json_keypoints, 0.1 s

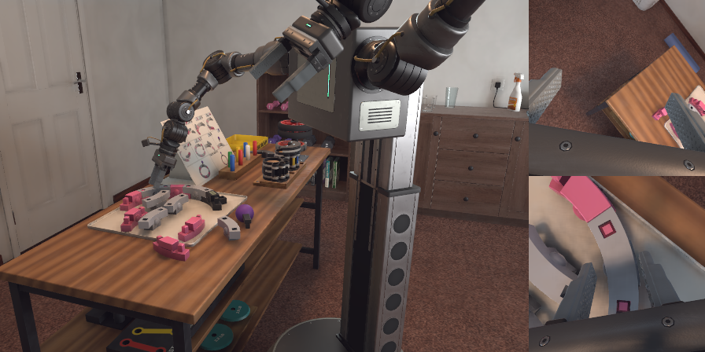R 519 -514 67, 44 7 -90, 16 -99 0, 46. L 420 376 522, 73 -16 -66, -3 -98 21, 110. Base. Camera 698 1062 597, -35 -88 -31, -93 37 0
{"right": {"points": [466.6, -522.7, 174.5, 513.8, -481.8, 66.8, 524.2, -547.0, 66.9]}, "left": {"points": [332.2, 395.5, 601.2, 417.8, 312.3, 535.2, 421.8, 439.4, 508.1]}, "base": [0.0, 0.0, 0.000]}

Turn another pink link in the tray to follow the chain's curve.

{"right": {"points": [483.3, -500.7, 205.9, 524.3, -455.7, 97.4, 541.2, -519.5, 97.3]}, "left": {"points": [332.0, 396.1, 601.1, 417.6, 312.8, 535.1, 421.6, 439.9, 507.9]}, "base": [0.2, 0.0, 0.000]}
